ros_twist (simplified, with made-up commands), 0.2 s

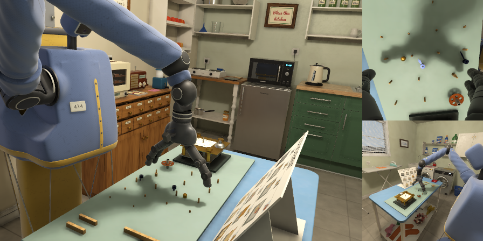R 671 -66 60, -1 0 -100, -100 5 1, 152, tips 0 -115 159, 15 110 165, -15 111 165. Base. Camera 1141 -782 472, -53 81 -26, 82 57 8

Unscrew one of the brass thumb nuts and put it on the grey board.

twist: {linear: {x: 0.000, y: 0.000, z: 0.000}, angular: {x: 0.00, y: 0.00, z: 0.00}}
gripper: {position: 0.152}
thumb: {thumb_x: 0.000, thumb_y: 0.000, thumb_z: 0.000}
index: {index_x: 0.000, index_y: 0.005, index_z: -0.004}
middle: {middle_x: 0.000, middle_y: 0.010, middle_z: -0.008}
cmd_vel: {linear: {x: 0.000, y: 0.000}, angular: {z: 0.00}}
